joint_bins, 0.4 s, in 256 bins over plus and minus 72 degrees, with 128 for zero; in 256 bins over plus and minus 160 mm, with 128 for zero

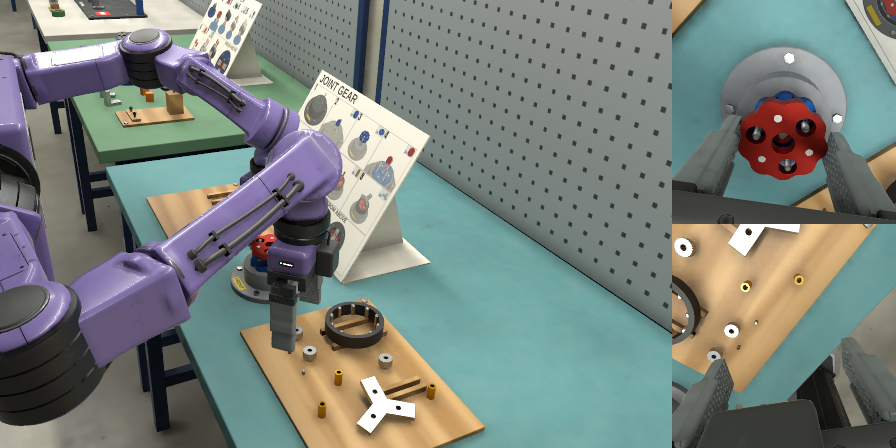R joints 152 87 39 119 55 123 -149, 402 -388 991, 0 0 -100, -67 -74 0, 94. L joints 101 -2 79 74 -46 -99 -35, 474 -106 930, 0 0 -100, 66 -76 0, 69. Torso joints 711. Base. Camera 134 -986 1490, 41 77 -48, 90 -44 6

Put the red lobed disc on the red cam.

128 128 128 128 128 128 128 255 128 127 126 128 126 129 129 161 128 128 128 128
